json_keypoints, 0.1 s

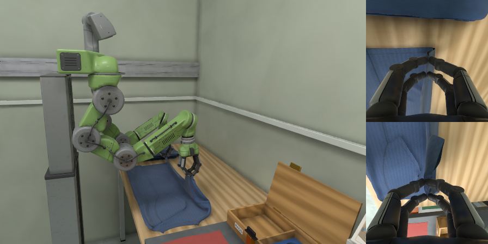R 436 -184 165, 9 0 -100, 100 2 9, 0, tips 18 -9 145, 18 5 143, -18 8 144, -18 -7 144. L 453 313 73, 9 0 -100, 99 3 9, 0, tips 19 9 144, 18 -6 142, -18 -8 143, -18 7 144. Base. Camera 38 -1196 650, 32 92 -22, 94 -33 2
{"right": {"points": [424.5, -184.2, 284.5, 425.9, -184.3, 164.1, 445.8, -183.9, 166.0], "thumb": [18.1, -9.5, 144.7], "index": [18.4, 5.3, 142.7], "middle": [-18.4, 7.7, 143.9], "ring": [-18.4, -7.2, 143.9]}, "left": {"points": [441.2, 312.4, 192.9, 462.6, 313.1, 74.4, 442.7, 312.5, 72.5], "thumb": [18.7, 9.0, 144.0], "index": [18.4, -5.5, 142.4], "middle": [-18.4, -7.8, 143.2], "ring": [-18.4, 6.6, 143.8]}, "base": [0.0, 0.0, 0.000]}

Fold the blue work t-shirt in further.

{"right": {"points": [424.1, -184.3, 284.7, 425.4, -184.3, 164.3, 445.3, -183.9, 166.2], "thumb": [18.2, 11.5, 132.7], "index": [18.4, -20.4, 127.2], "middle": [-18.4, -21.2, 126.4], "ring": [-18.4, 21.6, 125.8]}, "left": {"points": [441.0, 312.5, 193.1, 462.2, 313.2, 74.6, 442.3, 312.6, 72.7], "thumb": [18.6, -10.9, 133.0], "index": [18.4, 19.6, 127.3], "middle": [-18.4, 19.5, 126.9], "ring": [-18.4, -22.3, 125.8]}}
